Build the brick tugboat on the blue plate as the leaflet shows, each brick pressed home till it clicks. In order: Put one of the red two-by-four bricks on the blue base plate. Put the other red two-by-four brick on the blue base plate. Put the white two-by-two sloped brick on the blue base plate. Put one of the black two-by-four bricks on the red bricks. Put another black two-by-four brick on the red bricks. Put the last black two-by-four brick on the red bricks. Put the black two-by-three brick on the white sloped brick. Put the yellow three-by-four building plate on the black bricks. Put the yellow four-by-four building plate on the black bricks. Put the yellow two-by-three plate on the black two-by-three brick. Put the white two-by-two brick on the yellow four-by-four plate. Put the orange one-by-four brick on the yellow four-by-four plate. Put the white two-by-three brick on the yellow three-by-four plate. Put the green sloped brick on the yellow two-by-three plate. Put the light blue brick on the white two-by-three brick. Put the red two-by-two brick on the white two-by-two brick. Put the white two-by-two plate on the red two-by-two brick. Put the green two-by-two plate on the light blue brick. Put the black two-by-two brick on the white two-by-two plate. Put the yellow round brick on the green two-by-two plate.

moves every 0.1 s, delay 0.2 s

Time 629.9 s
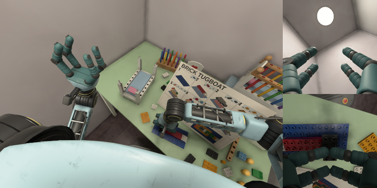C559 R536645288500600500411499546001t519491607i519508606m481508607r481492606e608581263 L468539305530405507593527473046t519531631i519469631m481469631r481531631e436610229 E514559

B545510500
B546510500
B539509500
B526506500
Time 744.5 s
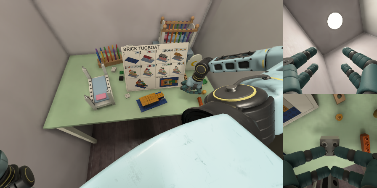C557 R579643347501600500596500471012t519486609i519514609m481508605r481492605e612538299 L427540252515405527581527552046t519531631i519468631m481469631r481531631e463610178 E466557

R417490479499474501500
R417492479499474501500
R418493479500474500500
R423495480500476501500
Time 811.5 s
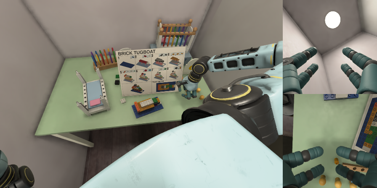C557 R573636341492600497469500595019t519483609i519518609m481518609r481482609e612532298 L427539252515405527581527552046t519531631i519468631m481469631r481531631e462610178 E466557

R540515567499503503500
R529527561500502503500
R519538550500502502500
R510542534
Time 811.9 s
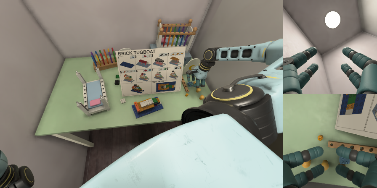C557 R589639362488599496473501596019t519483609i519518609m481518609r481482609e611538302 L427539252515405527581527552046t519531631i519468631m481469631r481531631e462610178 E466557

R504539520
R500530509
R499518502
hold
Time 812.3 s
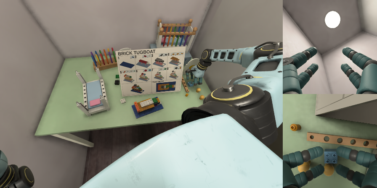C557 R594651373486599496475500597019t519483609i519518609m481518609r481482609e604552312 L427539252515405527581527552046t519531631i519468631m481469631r481531631e462610177 E466557

hold
hold
hold
hold
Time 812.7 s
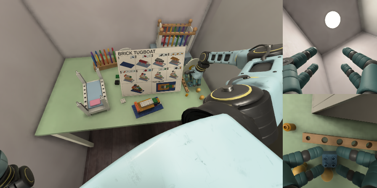C557 R594654374486599496475500597019t519483609i519518609m481518609r481482609e603555314 L427539252515405527581527552046t519531631i519468631m481469631r481531631e462610178 E466557

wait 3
R499501500
hold
hold
R499500499
hold
R499501499
R500505499
R500509499500501500500
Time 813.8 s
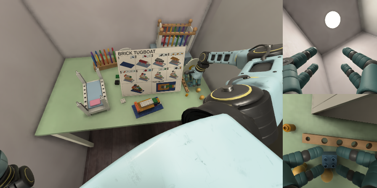C557 R593654374487599496475500597019t519483609i519518609m481518609r481482609e603555314 L427539252515405527581527552046t519531631i519468631m481469631r481531631e462610178 E466557

R500510499
R500509499
R500507499
R500506499
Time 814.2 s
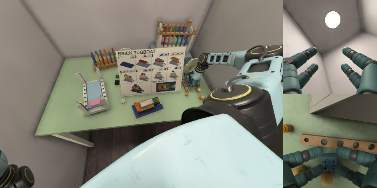C557 R593656374486599496476500597019t519483609i519518609m481518609r481482609e602556314 L427539252515405527581527552046t519531631i519468631m481469631r481531631e462610177 E466557

hold
hold
hold
Rt500505500i500495500m500495500r500505500
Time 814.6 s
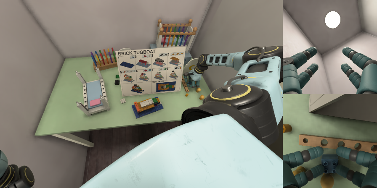C557 R593658374487599496476500597019t519483609i519518609m481518609r481482609e602557315 L427539252515405527581527552046t519531631i519468631m481469631r481531631e462610178 E466557

hold
Rt500505500i500495500m500495500r500505500
Rt500501500i500498499m500498499r500502499
Rt500504497i500492495m500491494r500509494
Rt500508493i500487489m500485488r500515488
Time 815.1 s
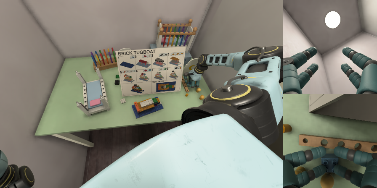C557 R593658374487599496476500597010t519487609i519513609m481514610r481486610e602557315 L427539252515405527581527552046t519531631i519469631m481469631r481531631e462610178 E466557

Rt500509492i500486488m500483485r500517485
Rt500505496i500492494m500484487r500516487
Rt500501500i500499500m500487490r500513490
R499498499t500497502i500504503m500492494r500508494
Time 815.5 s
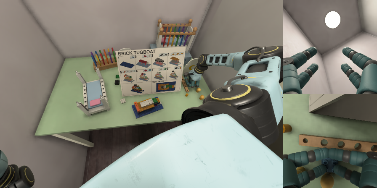C557 R593658374487599496476500597000t519493604i519504602m481514610r481486610e602557315 L427539252515405527581527552046t519531631i519468631m481469631r481531631e462610178 E466557

R499495499t500494504i500508505m500497498r500503498
R499489500i500508504m500498498r500502498
R500484500t500499500i500502501m500493495r500506495
R500482500t500505496i500494495m500488491r500512491
R500484499t500509493i500487490m500483486r500517486
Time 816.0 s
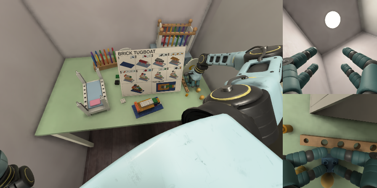C557 R593656373487599496476500597006t519488608i519510607m481514610r481486609e602556314 L427539252515405527581527552046t519531631i519469631m481469631r481531631e462610177 E466557

R500489499t500509494i500487490m500481484r500519484
Rt500505497i500492495m500482485r500518485
Rt500501499i500498499m500485488r500515488
Rt500498501i500503502m500490493r500510493
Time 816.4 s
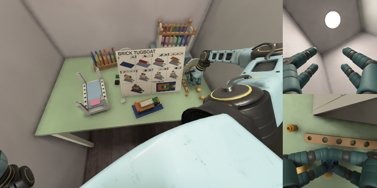C557 R593651374487599497476500597000t519493604i519504602m481514609r481486609e604553313 L427539252515405527581527552046t519531631i519468631m481469631r481531631e462610178 E466557

Rt500495503i500507504m500495496r500505496
Rt500494503i500509505m500498498r500502498
R499494498t500497502i500505503m500496497r500504497
R498481496t500502498i500497497m500490493r500510493
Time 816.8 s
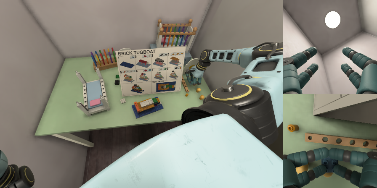C557 R593650374487599496476500597000t519491606i519507604m481514609r481486609e604553313 L427539252515405527581527552046t519531631i519468631m481469631r481531631e462610178 E466557

R495466487t500508493i500488490m500484487r500516487
R488454474500499500500t500511491i500484486m500480482r500520482
R480454460t500508494i500489491e521460465
R471464446500498500500t500504497i500496498m500482485r500518485e518460463
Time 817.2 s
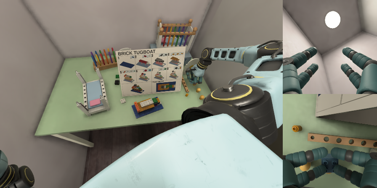C557 R593646372487599497476500597000t519491605i519507603m481514609r481486609e606549311 L427539252515405527581527552046t519531631i519469631m481469631r481531631e462610177 E466557

R462478438500497501500t500500499i500500501m500485489r500514489
R453489433499496501500t500497501i500504503m500490493r500510493
R444496435t500495503i500508505m500495497r500505497
R437498439498496501500t500494504i500510506m500498499r500502499
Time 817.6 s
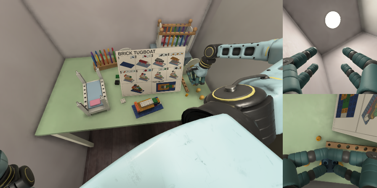C557 R585633358487599498474499597000t519493604i519504601m481514609r481486609e612536299 L427540252515405527581527552046t519531631i519469631m481469631r481531631e462610178 E466557

R430499446499496501500t500499501i500502502m500492495r500508495
R424499454499496501500t500506495i500492494m500486489r500514489
R420499463499496501500t500511490i500485486m500480482r500520482
R416498473499496501500t500509492i500487488
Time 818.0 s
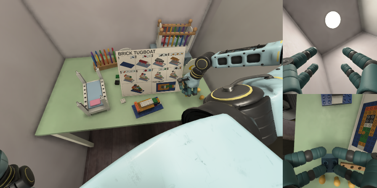C557 R566631338488599497470499595009t519487608i519511607m481514609r481486609e612530296 L427540252515405527581527552046t519531631i519469631m481469631r481531631e463610178 E466557

R416498482t500504496i500494496m500481484r500519484
R418499490500497501500t500501499i500499501m500485488r500515489
R427503496t500498501i500504503m500489492r500511492
R440509500500498501500t500495503i500507505m500494496r500506496
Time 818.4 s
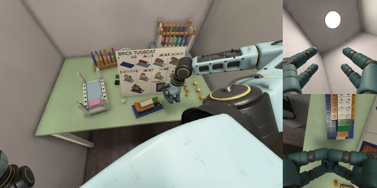C557 R539631328488599495466500594000t519493604i519503601m481514609r481486609e609541306 L427540252515405527581527552046t519531631i519468631m481469631r481531631e463610178 E466557

R458516501t500493504i500510506m500498499r500502499
R474522501t500497502i500505503m500495497r500505497
R487521500t500503498i500496497m500489493r500511493
Rt500510492i500487489m500483486r500517486
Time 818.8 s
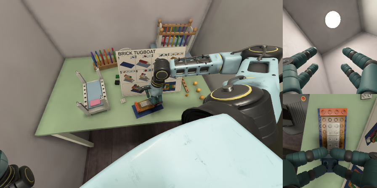C557 R518633328488599494463501593006t519488607i519509606m481514609r481486609e598559318 L427540252515405527581527552046t519531631i519469631m481469631r481531631e463610177 E466557

R499507499t500511490i500485486m500479481r500520481
Rt500507495i500490492m500480482r500520482
Rt500502498i500497499m500483486r500517486
Rt500499500i500501502m500487490r500513490
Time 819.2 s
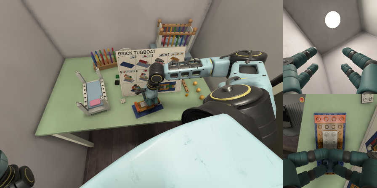C557 R515638328487599494463500593000t519493604i519504601m481514609r481486609e595564320 L427540252515405527581527552046t519531631i519468631m481469631r481531631e463610178 E466557

Rt500496502i500505504m500491494r500508494
Rt500494504i500509506m500496498r500503498
R500502500t500495503i500509505m500497498r500502498
R500504500t500500499i500501500m500492495r500508495
R500506500t500507495i500491493m500486489r500514489
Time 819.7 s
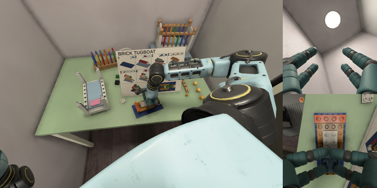C557 R515638328487599495463500593003t519489606i519508605m481514609r481486609e595564320 L427540252515405527581527552046t519531631i519468631m481469631r481531631e463610178 E466557

R500506500t500511491i500484486m500480482r500520482
Rt500509493m500479481r500520481
R500503501t500504496i500494496m500481483r500519484
Rt500501499i500499500m500485488r500515488
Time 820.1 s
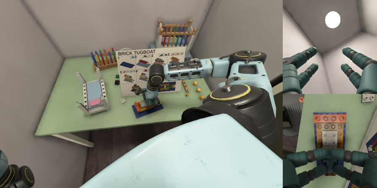C557 R515639328487599495463500593000t519493604i519504602m481514609r481486609e595564320 L427540252515405527581527552046t519531631i519468631m481469631r481531631e463610178 E466557

R501502501t500498501i500503503m500489492r500511492
R502502500t500495503i500507505m500494496r500506496
R502502499t500493504i500510506m500498499r500502499
R501502498t500497502i500506503m500495497r500505497
